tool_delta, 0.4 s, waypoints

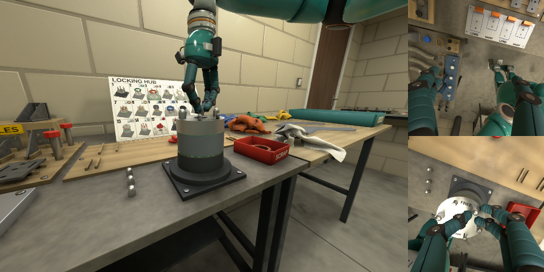R -4 15 333, 0 100 0, 60 0 80, 9, tips 0 -16 145, 12 17 147, -12 4 143. L -460 -246 -171, 0 100 0, 77 0 64, 126, tips 0 75 145, 12 -74 147, -12 -74 147. Base. Head -40 15. Camera 1017, 0 26 97, 100 0 0

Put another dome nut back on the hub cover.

R519462473500500449508t500498500i500500499m500512504 B500500500
